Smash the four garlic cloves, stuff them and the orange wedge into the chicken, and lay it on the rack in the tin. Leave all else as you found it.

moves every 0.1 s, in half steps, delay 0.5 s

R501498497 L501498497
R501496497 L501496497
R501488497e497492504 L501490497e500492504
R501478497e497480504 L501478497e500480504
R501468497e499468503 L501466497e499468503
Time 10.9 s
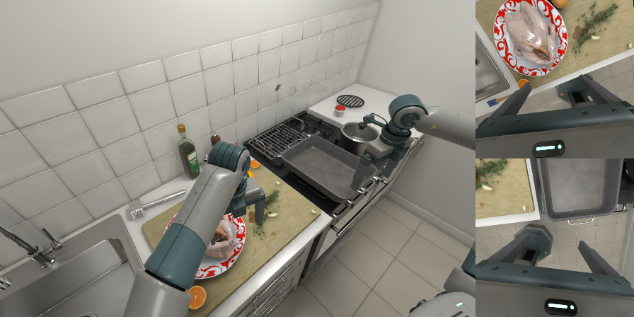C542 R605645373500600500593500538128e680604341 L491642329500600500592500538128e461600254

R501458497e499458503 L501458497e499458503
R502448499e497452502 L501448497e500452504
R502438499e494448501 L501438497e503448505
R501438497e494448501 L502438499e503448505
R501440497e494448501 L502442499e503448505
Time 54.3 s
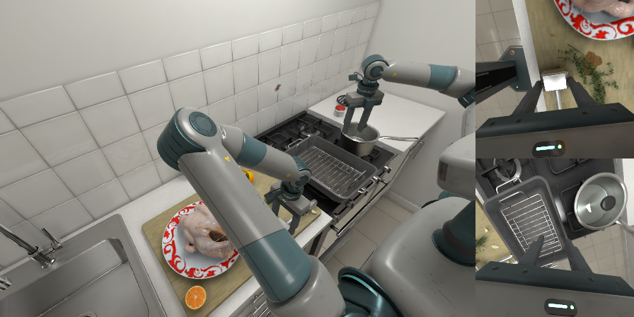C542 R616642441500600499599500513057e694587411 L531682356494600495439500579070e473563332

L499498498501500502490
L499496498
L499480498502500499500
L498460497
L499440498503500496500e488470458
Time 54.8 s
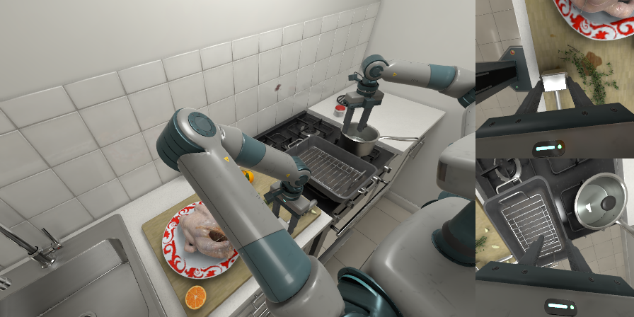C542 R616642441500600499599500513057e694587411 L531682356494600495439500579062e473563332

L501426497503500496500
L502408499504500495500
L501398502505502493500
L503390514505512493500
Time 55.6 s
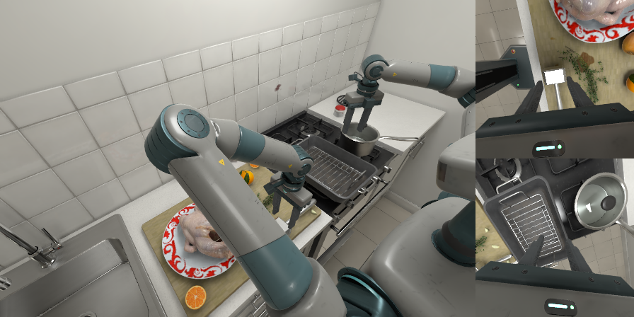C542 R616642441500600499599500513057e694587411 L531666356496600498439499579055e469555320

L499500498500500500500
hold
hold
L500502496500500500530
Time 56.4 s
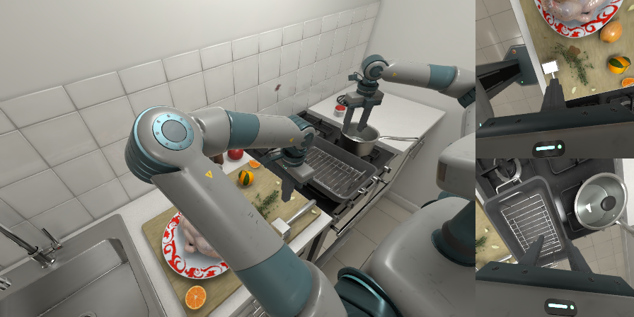C542 R616642441500600499599500513057e694587411 L532649361500600500448500586000e468552314

L493550474497484506523
L494542476496486505500e512506521
L496526484
hold
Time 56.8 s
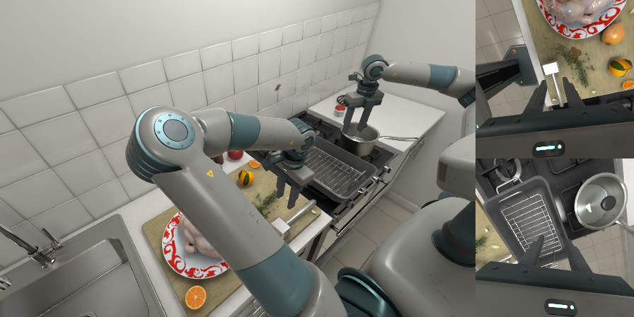C542 R616642441500600500599500513057e694587411 L532653359498600499444500583056e469553316

hold
L498498497
hold
hold
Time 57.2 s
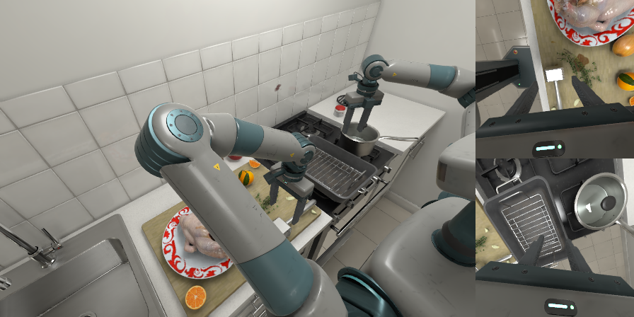C542 R616642441500600499599500513057e694587411 L530662355494600495437500577088e471554320

hold
L499526498
L500554500
L500572500
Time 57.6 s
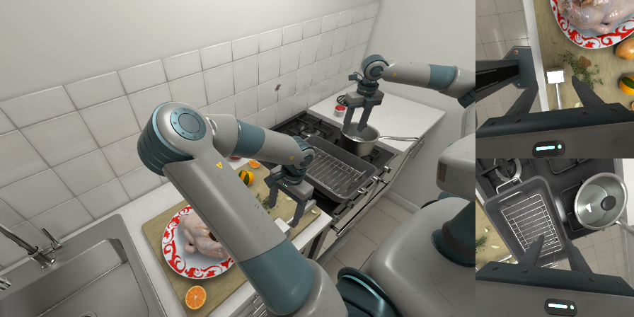C542 R616642441500600499599500513057e694587411 L530663354494600495436500577088e471554320

L498572501501500502500e510534547
L499566498e510530543
L500556496e509528536
L500536496500500500500e502522524
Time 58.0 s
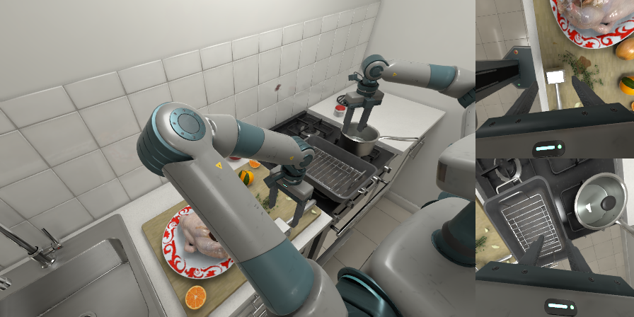C542 R616642441500600500599500513057e694587411 L530665355494600495436500577088e471556322

L500516496
hold
hold
hold
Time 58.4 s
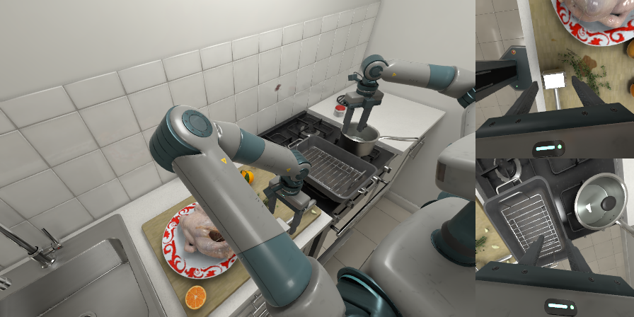C542 R616642441500600499599500513057e694587411 L530678355493600495436500577088e473561330

L499498498500500500460
L499498498500500500460
L499500498500500500460
L499500498502500499490
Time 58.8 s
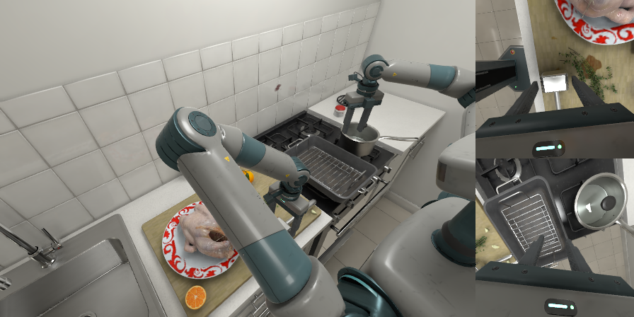C542 R616642441500600500599500513057e694587411 L530682355493600495436500577088e473563331

L499500498502500499490
L499500498500500500490
hold
hold
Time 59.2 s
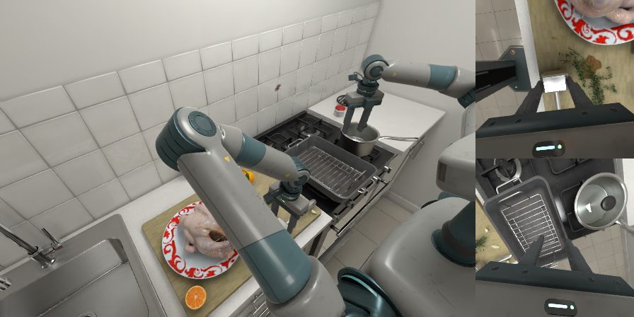C542 R616642441500600499599500513057e694587411 L530682355493600495436500577062e473563331

hold
hold
hold
L498480497502500499500
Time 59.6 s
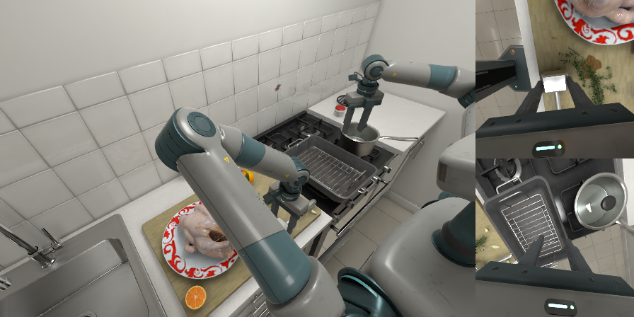C542 R616642441500600500599500513057e694587411 L530682355493600495436500577062e473563331

L499460498
L501436497503500496500
L503422498504500495500
L502406499506500494500e481460437
L502392503506502494500e482460430
L503384517505512493500e484468438
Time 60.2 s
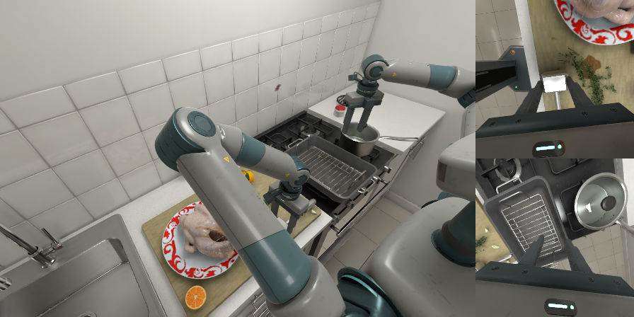C542 R616642441500600499599500513057e694587411 L530679355493600495436500577062e472561329

L507386533505524493500e485482456
L507410549503534494500e494498490
L508436560503540496500
L508458564502544499500
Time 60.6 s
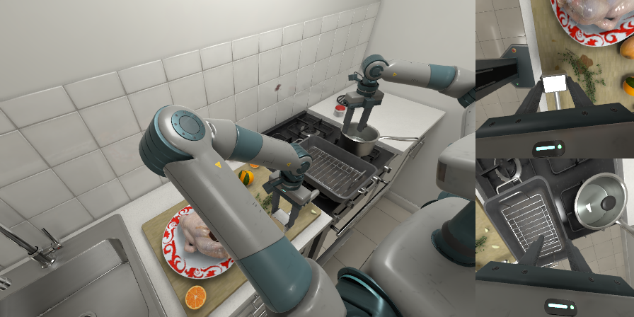C542 R616642441500600500599500513057e694587411 L530663356496600498437499577062e469554319

L509468566502546499500
L506472565500546500500
L506472565502546499500
L506470565502546499500
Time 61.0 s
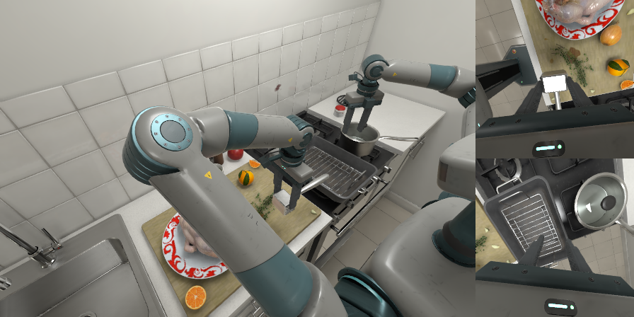C542 R616642441500600500599500513057e694587411 L531647363500600500452500588062e468552314

L508470564502546499500e521520541
L508470564503546501500
L508470564503546501500
L508470564502546499500
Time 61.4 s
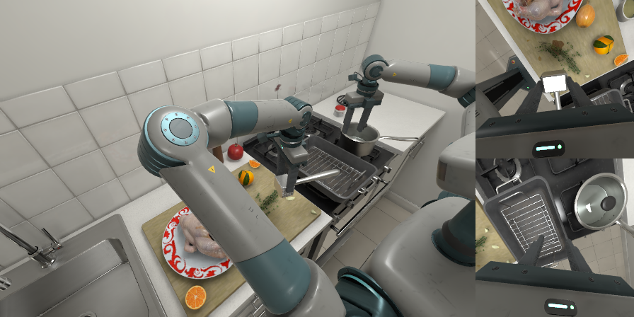C542 R616642441500600499599500513057e694587411 L533641376500600499480501598062e469557322

L506470565502544499500
L506472565502544499500
L508472564502546499500
L507470562500546500500
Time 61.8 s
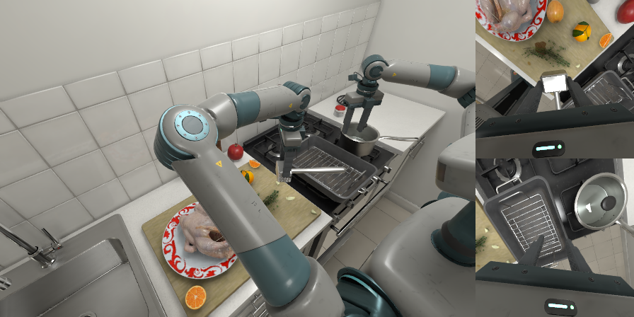C542 R616642441500600500599500513057e694587411 L535636388500600500509500600062e474560329

L506472561500544500500e539516542
L507474553502538499500
L506478547502534499500
L504480537502528499500
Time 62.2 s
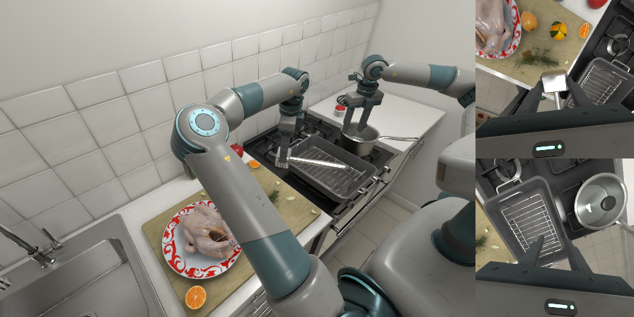C542 R616642441501600500599500513057e694587411 L536631401500600500537500593062e478564337

L504484528502522499500
L502488515
hold
hold
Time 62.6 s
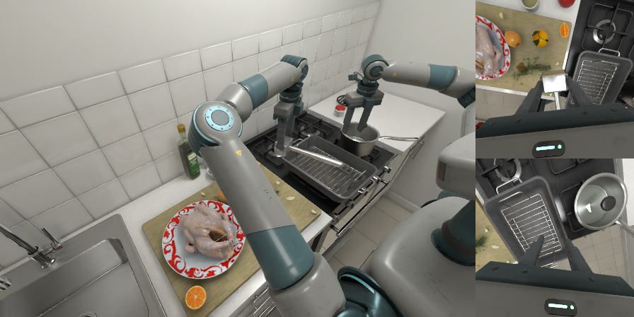C542 R616642441500600500599500513057e694587411 L537627411500600500559500580062e485567344

L500496496500500500500
hold
hold
hold
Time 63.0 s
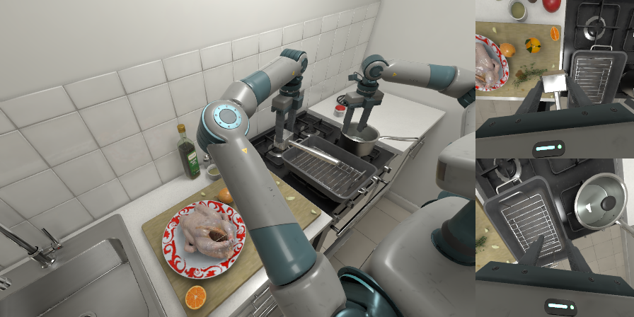C542 R616642441500600499599500513057e694587411 L538625416500600500567499574062e488568346

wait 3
L498632497
L497772495e453630542
L496880493497502499500e452690558
L499856494e476690555
L504622491e493570520
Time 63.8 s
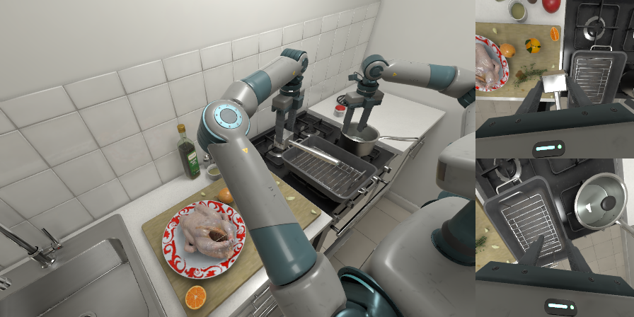C542 R616642441500600499599500513057e694587411 L538625416500600500567500574062e488568346

L504362491e507432480
L502256492e514378463
L506268490e524390469
L520354487497498499500e531430485
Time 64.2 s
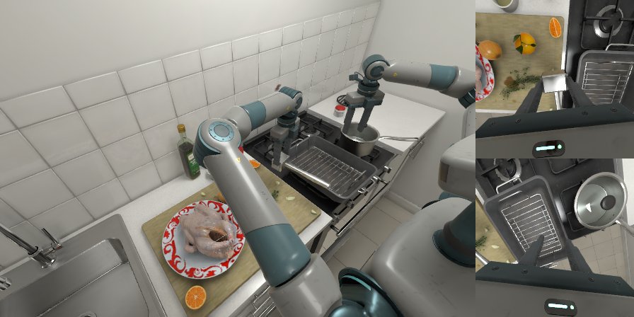C542 R616642441500600499599500513057e694587411 L537673416499600500567501574062e481594355

L536418487497494499500e533456498
L556450481500490500500e537468505
L568456474500488500500e542468506
L578450468500486500500
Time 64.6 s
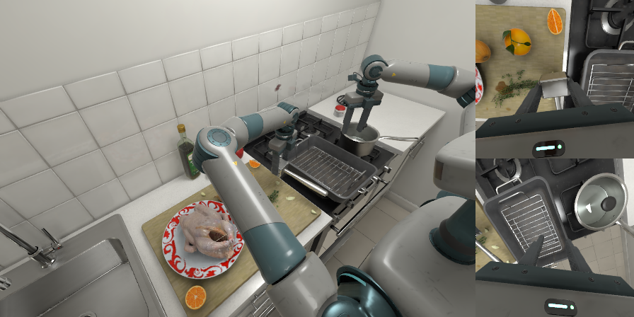C542 R616642441500600500599500513057e694587411 L538657415500600500567500574062e482580350

L584448465499486498500
L578450468499488498500
L568458474499488498500
L556464478499490498500
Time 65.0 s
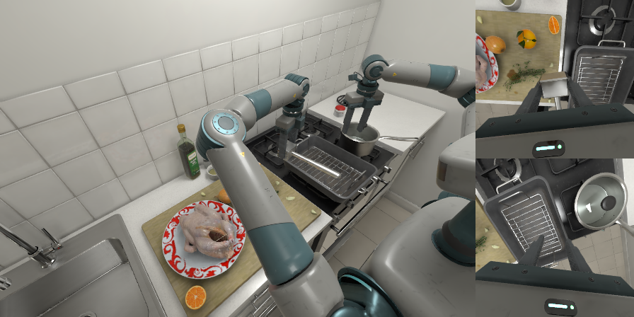C542 R616642442501600499599500513057e694587411 L545642413500600500564500577062e488572350

L545472482500492500500
L527480487
hold
hold
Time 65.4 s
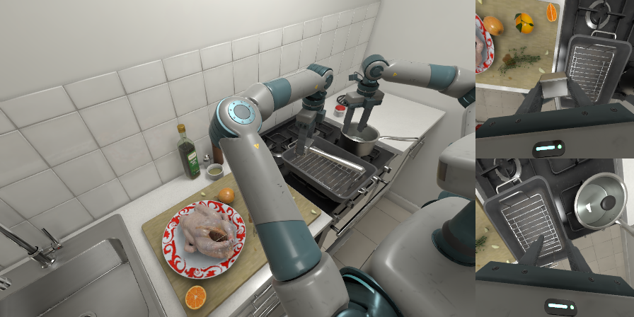C542 R616642441500600500599500513057e694587411 L559633408500600500557500582062e497565350

L498496497
hold
L495496496
L475498505501504497500
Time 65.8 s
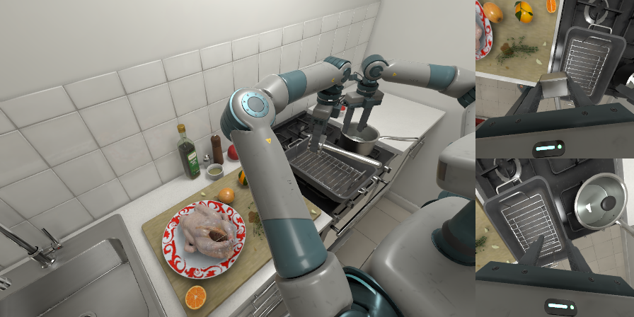C542 R616642441500600499599500513057e694587411 L567629405499600500554501584062e502563350

L449500512501508497500
L423500522498512497500
L407502526498516497500
L404502528499516498500e455526493
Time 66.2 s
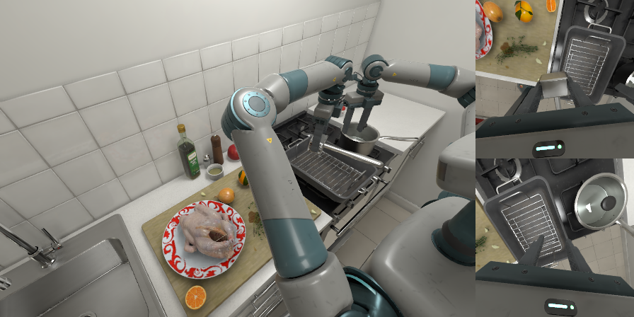C542 R616642441500600499599500513057e694587411 L567629405500600500554501584062e502563350

L409502525500514500500
L425498521500512500500
L440498515499510498500
L462498510
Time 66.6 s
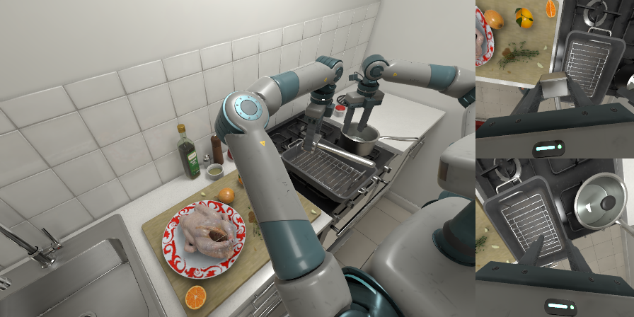C542 R616642441500600500599500513057e694587411 L557629408501600499558500581062e494567349

L481498503502504499500
hold
hold
hold
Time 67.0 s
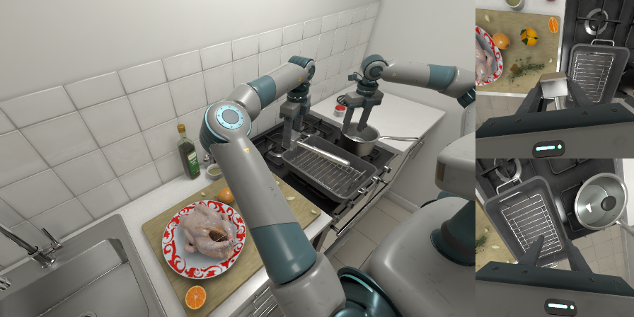C542 R616642441500600500599500513057e694587411 L542630414502600499565500576062e487570348

L499638498e477568524
L497782499e459642546
L497892495497500499500e460704559
L499862494e481702552
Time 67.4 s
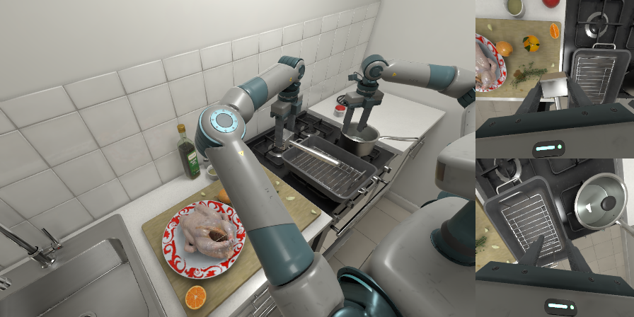C542 R616642441500600499599500513057e694587411 L538630415502600499567499574062e486571347

L503624489e495574519
L504362491e503428480
L502258492e508374466
L501270490e517386470
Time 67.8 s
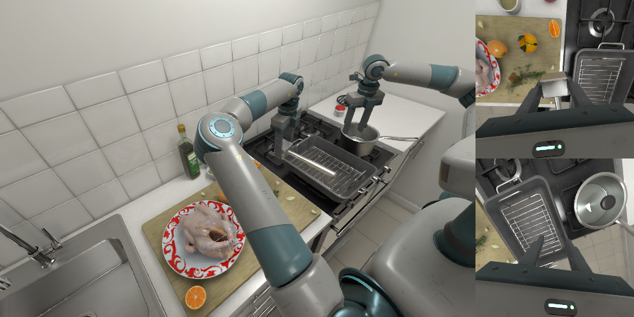C542 R616642441500600500599500513057e694587411 L538661415501600499567500574062e481590353

L499364487498492501500
L495438487498482501500
L495480482498474501500
L492490477500470500500
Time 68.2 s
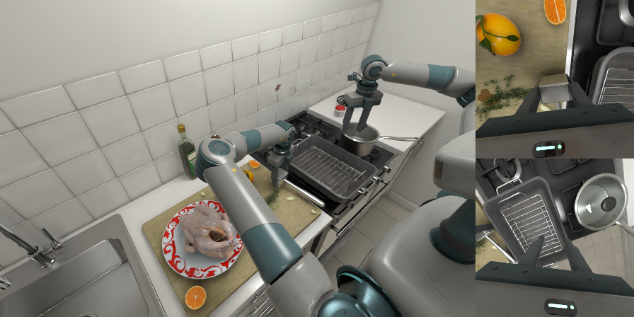C542 R616642442501600499599500513057e694587411 L538675416502600499567499574062e480589353

L492490470501464502500
L492490465501460502500
L492490465499458503500
L490490466498458501500
